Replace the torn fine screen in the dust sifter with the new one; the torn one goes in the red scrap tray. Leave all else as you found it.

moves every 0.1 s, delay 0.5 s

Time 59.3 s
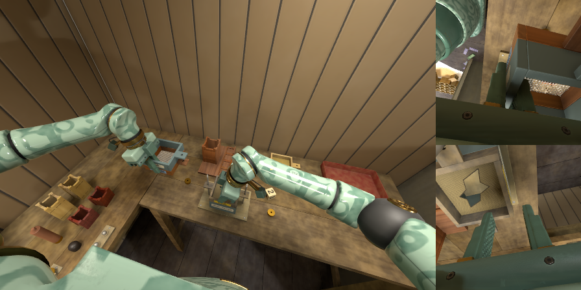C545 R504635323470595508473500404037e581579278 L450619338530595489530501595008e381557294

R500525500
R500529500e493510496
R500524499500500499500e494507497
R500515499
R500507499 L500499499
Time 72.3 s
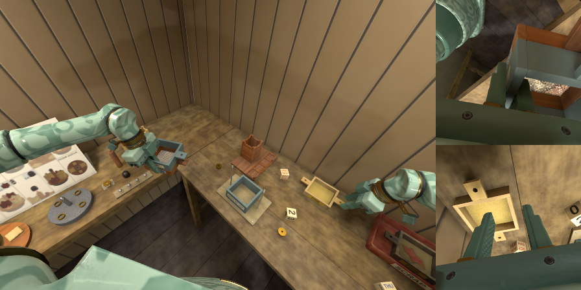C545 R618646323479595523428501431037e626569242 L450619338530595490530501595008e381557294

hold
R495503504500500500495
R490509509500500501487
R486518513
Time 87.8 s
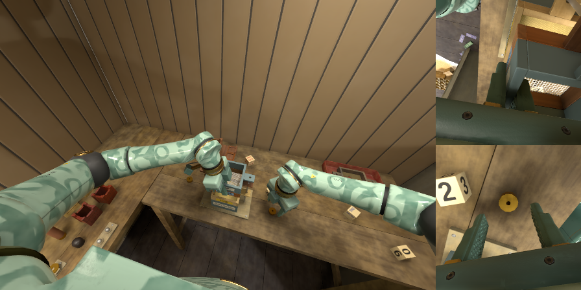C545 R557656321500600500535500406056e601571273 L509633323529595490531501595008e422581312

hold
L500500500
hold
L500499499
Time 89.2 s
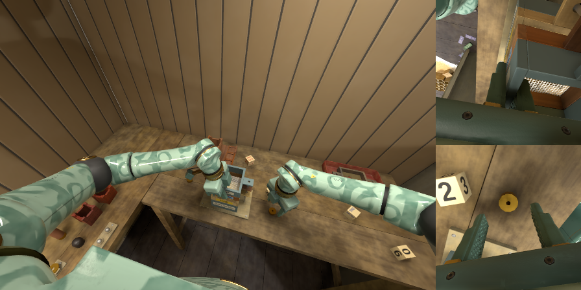C545 R557656321500600500535500406056e601571273 L510640323529595490531501595008e423584310

L497501496
L499501495
L502501494
L504501497
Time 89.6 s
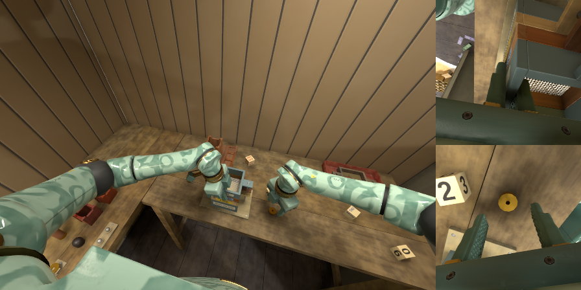C545 R557656322500600500535500406056e601571273 L510644324530595490531500595008e424585310

L505501500
L503501503
L500501505
L499501503
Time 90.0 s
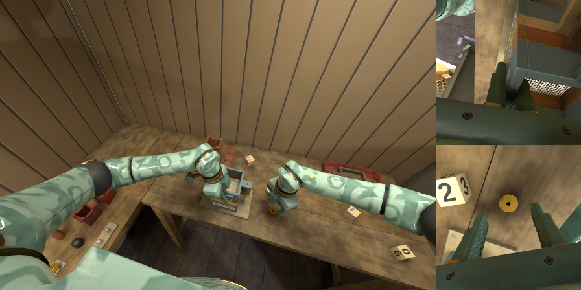C545 R557656321500600500535500406056e601571272 L509644323530595490531500595008e423585309

L498502499
hold
L498502498
hold
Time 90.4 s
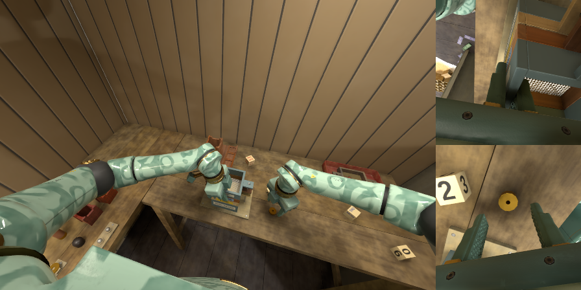C545 R557656322500600500535500406056e602571273 L510644324530595490531501595008e424585310

hold
L500499500500500500500
hold
hold
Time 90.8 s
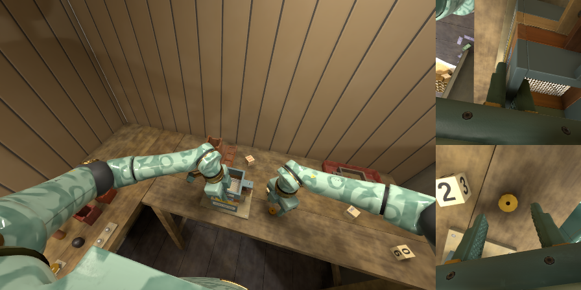C545 R557656321500600500535500406056e601571273 L510644324530595490531500595008e424585309

hold
L500499499501500500520
L500500499500500500500
hold
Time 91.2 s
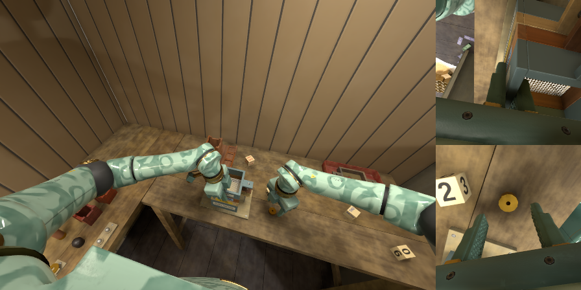C545 R557656321500600500535500406056e601571273 L510644324530595490531500595008e424585309

hold
hold
hold
L499499500
L499495500
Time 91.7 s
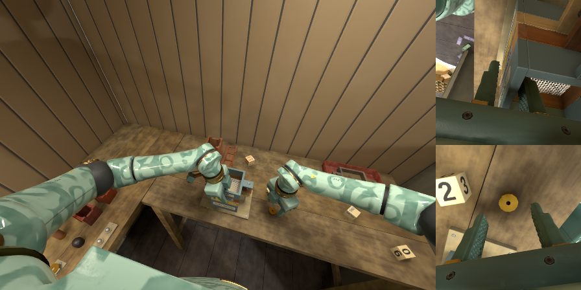C545 R557656321500600500535500406056e601571273 L510644323530595490531500595028e424585309

L499488499
L499477499
L499465499500500500503
L493461506500501501500
L482465516501502503504
L471476525502502504500
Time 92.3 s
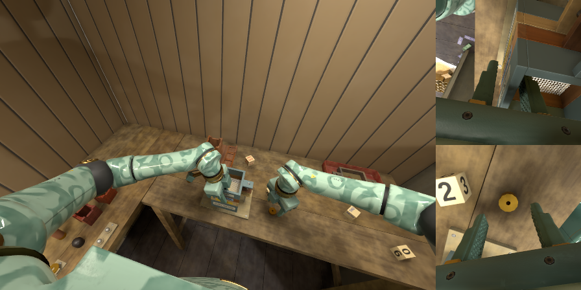C545 R557656321500600500535500406056e601571273 L510643323530595490531500595028e423585310

L463489532502503505504
L459498535502503506500
L458500536503503506505
L459501536503503506500
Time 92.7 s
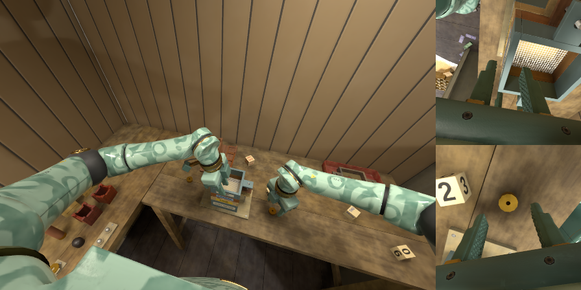C545 R557656322500600500535500406056e601571273 L507628325529595490532500595035e421579313

L459502535503504507505
L461511533503504508500
L466524529503504508505
L476537520503504508500
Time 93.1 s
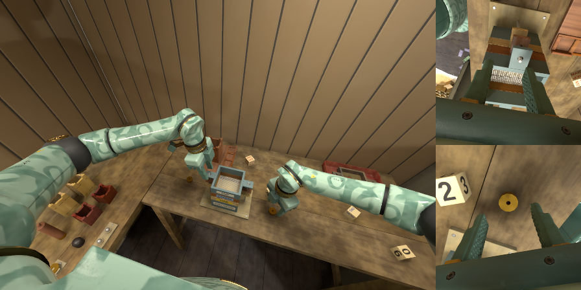C545 R557656321500600500535500406056e601571273 L491624340521598493536499593044e414570315

L488547509503504508500
L496550502502503506500
L500547500502502504500
L501537499
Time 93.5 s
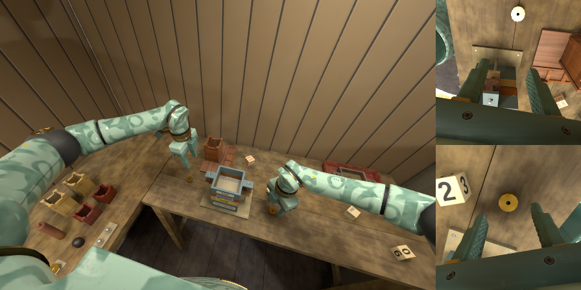C545 R557656321500600500535500406056e601571273 L475628355510599496541499591054e410565316

L501525499501500501500
L500514499
hold
hold
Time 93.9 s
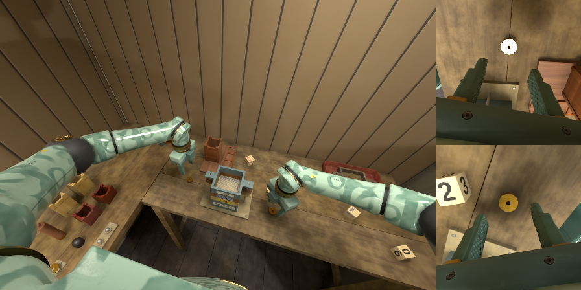C545 R557656321500600500535500406056e601571273 L469648359501600498546501589054e415571315

hold
R500501500500500500492 L500501499500500500495
R500507500 L500507499
R500514499 L500514499500500500497
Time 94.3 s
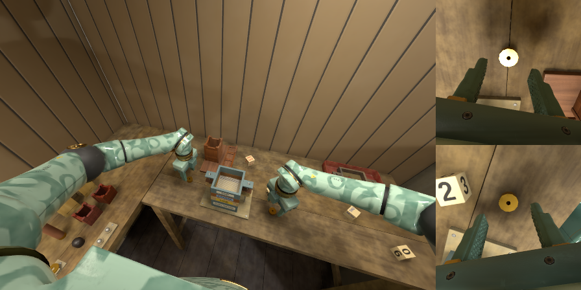C545 R557656321500600500535500406056e601571273 L469657359499600499546501589054e419576314

R500521499 L499521500
R500524500 L499525499
R500521499 L500521499
R500513499500501500497 L500513500
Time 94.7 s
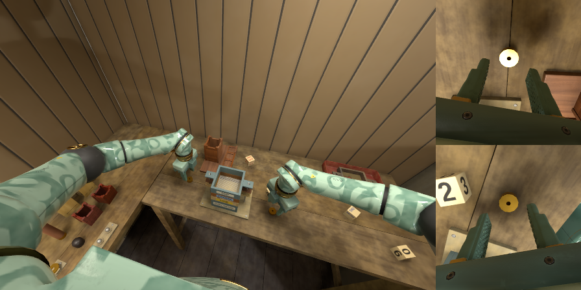C545 R557657322500600500535500406048e601571273 L470658359499600499546501589049e419577314

R500506500 L500506500
hold
R500500499
R500500499500500500478 L500499500500500500477
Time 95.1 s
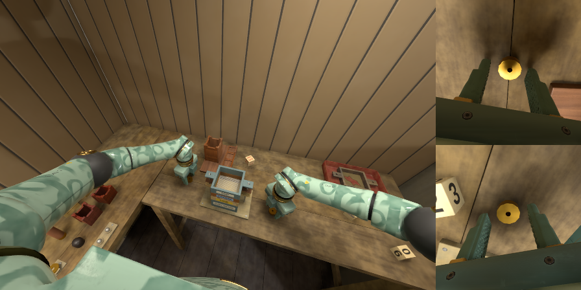C545 R557666321499600500535500406048e598576272 L469667359500600499546501589046e423581313

hold
hold
hold
R500500500500500500494
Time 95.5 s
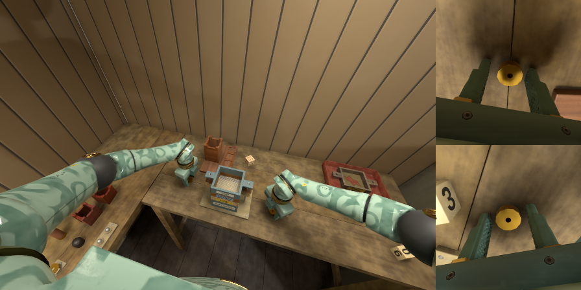C545 R557669322499600500534500406045e596578272 L469670359500600499546501589046e425582312

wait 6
R500491500 L500491500
R500482500 L501481500
R500469500 L501469500
R500459500500499500500 L500460499
R500451500500498500500 L500451499500501500500
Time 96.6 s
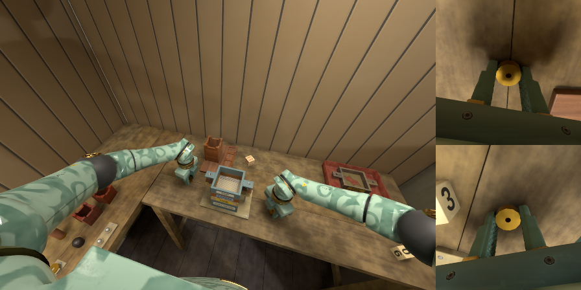C545 R557669321499600500534500406029e596578272 L470670359500600499546501589029e425582312

R500448499500496500500 L500447499499502500500
R499446500500493500500 L501446498499503500500
R497447501500489500500 L504447497499504500500
R486452505499484500500 L514453490500505500500
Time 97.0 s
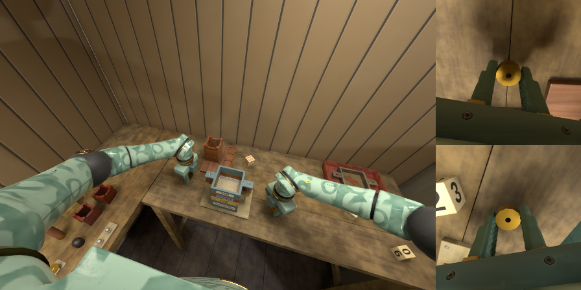C545 R557661321500600500534500406029e599574272 L470662359499600500546501589029e421579313

R473460509499480500500 L526462482500506500500
R460474514500477500500 L536477476499506500500
R454488517500477500500 L542490472499506500500
R455496516500480500500 L541498472500505500500
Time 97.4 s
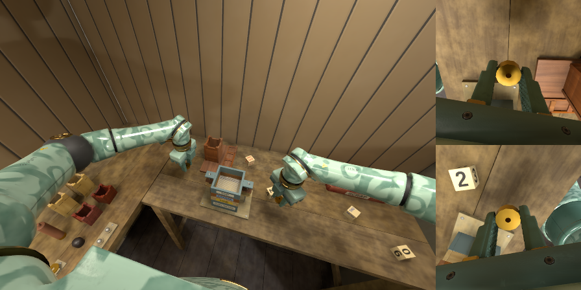C545 R557640321500600501540501408029e606561273 L470640359499600500549500587029e414568316

R460500514501483501500 L536501476500504499500
R474506509501489501500 L523506484499503499500
R489510504501495500500 L511511492
R497508501 L504508497500500500500
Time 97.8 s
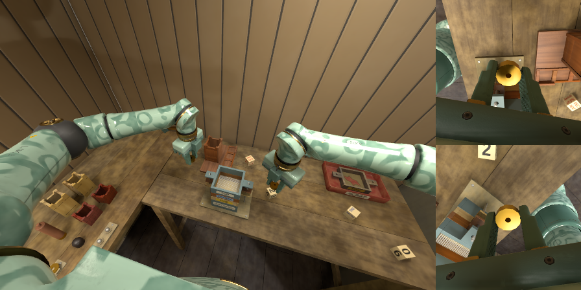C545 R546623325500600500565500424029e601551280 L479624352499600500556501583029e415561319

hold
hold
R500499499
R500500499 L499500500
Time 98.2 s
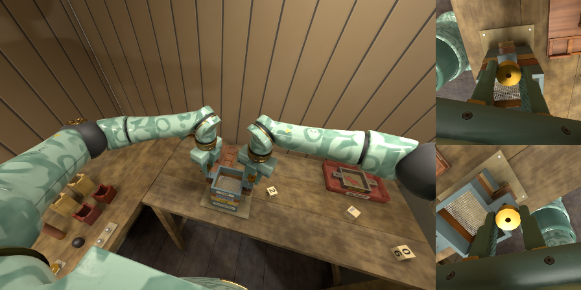C545 R530623331499600500582500442029e586551288 L494625342499600499561501579029e424564322

R500503499 L499503500
R500506499 L499505499
R499505499499500500500 L499505499500500499500
R499503499 L500503499
R500503499 L500503499
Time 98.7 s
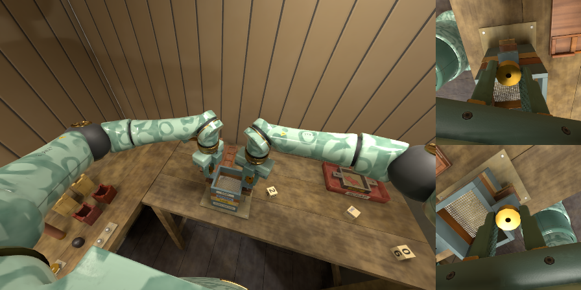C545 R529625332500600500582501443029e585552288 L495627342499600499561501579029e425565321

R500503499 L500503499
hold
hold
R500500499500524500500 L499501499500523500500
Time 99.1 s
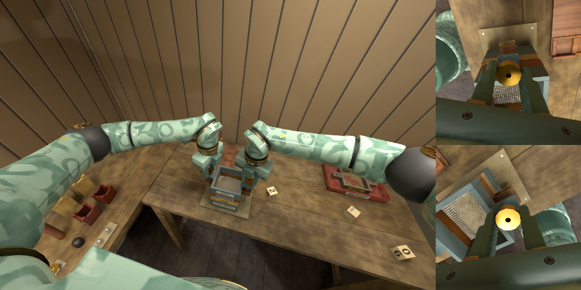C545 R529628332500600500582500443029e584553288 L494629342500600499561501579029e425566321

R500501500500547500500 L500501499500547500500
R500501500500557500500 L500501499500557501500
R500501500500559500500 L500501499500559500500
R500501499500560500500 L500501499500560500500
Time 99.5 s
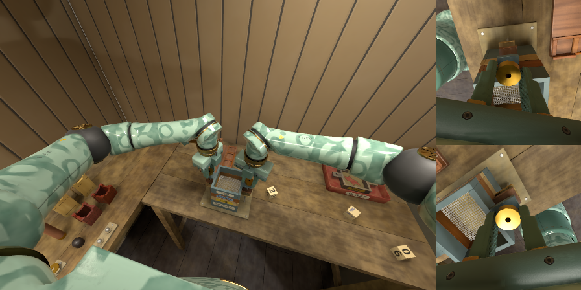C545 R529629332500600500582500443029e584554288 L495630342500600499561500579029e425567321

R500501499500559500500 L500501499501560500500
R500501499499558500500 L500501499501558500500
R499501499499554500500 L500500499500553500500
R499498499500534500500 L500498499500533500500
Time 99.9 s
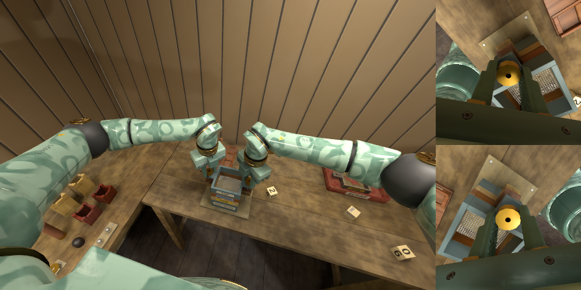C545 R529629332500600500540500408029e584557287 L495630342500600499594500535029e425563322

R499496498500512500500 L500496499500512500500
hold
R499495498
hold
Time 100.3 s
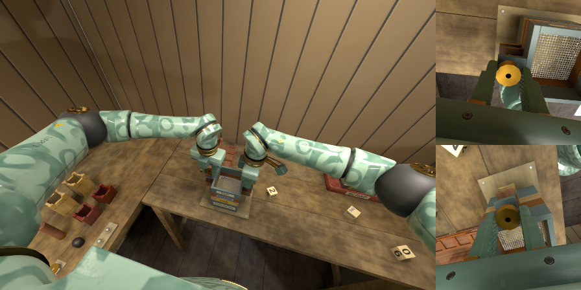C545 R529629332500600500454500411029e584562286 L494630341500600499586500450029e426557324

hold
R500498498500475501512 L500498499500475500511
R500499498500450501500 L500499499500450500500
R501500499500440500500 L500500499500441500500
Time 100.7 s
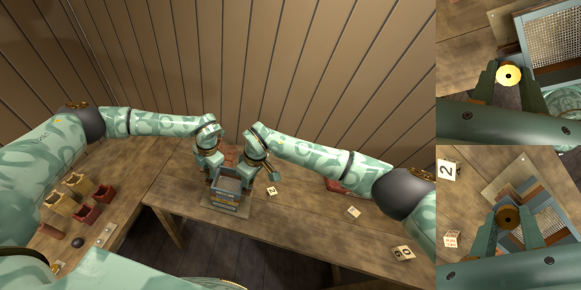C545 R529628332500600500430500429028e583564285 L494630341500600499567499426029e426554324

R501501500500440500500 L499502499500440500500
R500500500500441500500 L499502500500440500500
R500499500500440500500 L500501499500440500500
R500499499500440500500 L500500498499441501500
R501499499500441500500 L500500499499441501500
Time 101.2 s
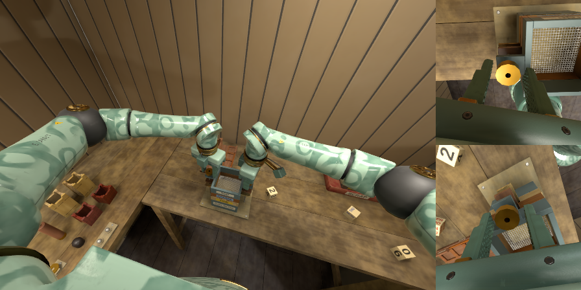C545 R529628332500600500459500409040e584562286 L494629342500600499589499455040e426557324

R500499500500441500500 L500500500500441500500
R500500500500441500500 L499500499500440500500
R500499500500440500500 L499500499500440500500e500509496
R500499499500449500483 L500499499500449501483
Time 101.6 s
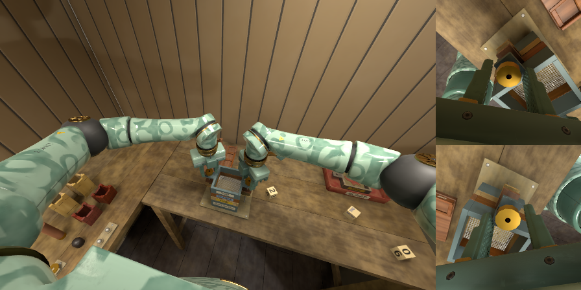C545 R529629332500600500547500412040e584556287 L494630342500600499591500542040e425563322

R500499499500490500500 L500499499500490500500
R500500499500535500500 L500500499500535500500
R499500499500556500500 L500500499500556500500
R499500499500560500500 L501500499500560500493
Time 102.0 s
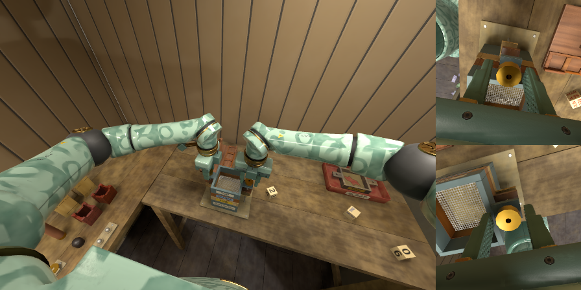C545 R529629332500600500598500481040e583551289 L494630341500600499523501597040e425569319

R499500499500560500493 L501499498500560500504
R499500499500560500504 L501499498500560500500
R499500499500560500500 L501499498500560500500
R499500499500560500500 L500499498500560500500
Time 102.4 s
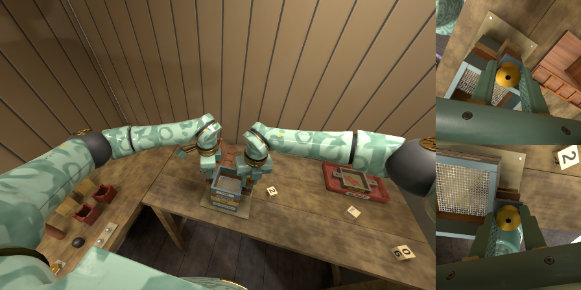C545 R529629332500600500600500498029e583550289 L494630342500600499506501600029e425569320

R499500499500560500500 L500499498500560499500
R499500499500560500500 L500499498500559499500
R499500499500560500500 L500499498500559500500
R499500499500551500511 L500499498500551500511
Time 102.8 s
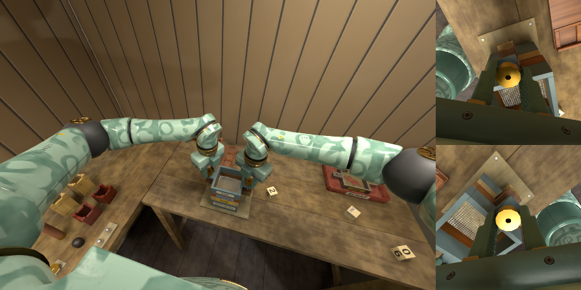C545 R529629332500600499561500421029e584555288 L494630342500600499582501557029e425562322

R499500499500510500500 L500499498500510500500
R500500499500465500500 L499499498500466500500
R500499499500444500500 L499500499500444500500
R500499500500440500500 L500500500500440500500
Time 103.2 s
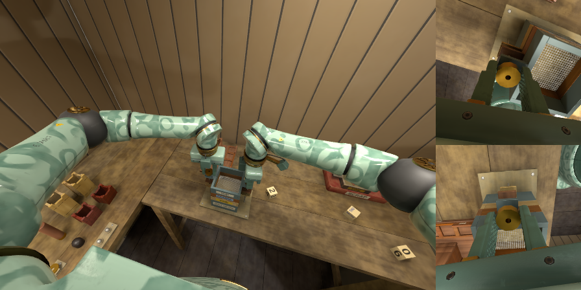C545 R529629332500600499476499403029e584560286 L494630342500600499596500471029e426556324

R500499500500441500500 L500500500500441500500
R500499499500441501500 L500499500500441500500
R500499499500440501500 L500499499500440500500
R501500500500440500500 L500500499500440501500
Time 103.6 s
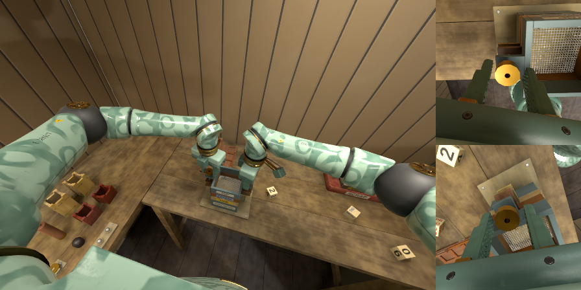C545 R529629332500600499459500409040e584561286 L494630341500600499589500455040e426555325

R500500500500441500500 L499500499500441501500
R500499500500440500500 L500500500500441500500
R500499499500440500500 L500500500500440500500
R500499499500449500483 L500500499500449500483
